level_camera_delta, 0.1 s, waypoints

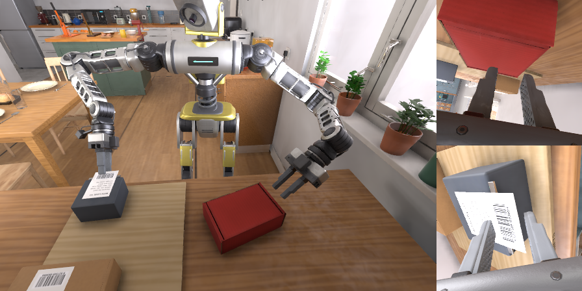R -382 466 490, 9 76 -64, -11 65 76, 35. L 186 441 386, -70 65 -31, 41 0 -91, 28. Base. Camera 564, 0 59 81, 100 -1 0

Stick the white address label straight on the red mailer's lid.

R500500494501499500497 L501499500500501500500 B500500500
